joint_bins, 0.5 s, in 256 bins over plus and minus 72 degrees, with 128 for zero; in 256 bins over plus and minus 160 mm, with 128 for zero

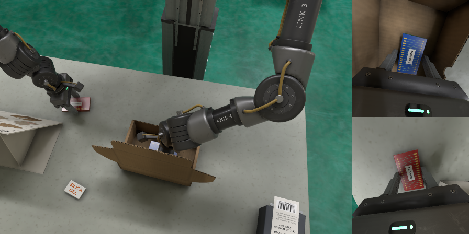R joints 57 49 -122 95 -29 -16 22, 322 -341 17, -5 16 -99, 96 27 0, 55. L joints 56 7 -105 70 -51 -20 56, 431 24 31, -1 -17 -98, -100 3 1, 66. Torso joints 938. Base. Camera 721 106 943, -42 -7 -90, -22 97 3

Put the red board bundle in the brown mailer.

143 136 127 150 116 122 140 102 130 129 129 132 125 127 131 153 128 128 128 128
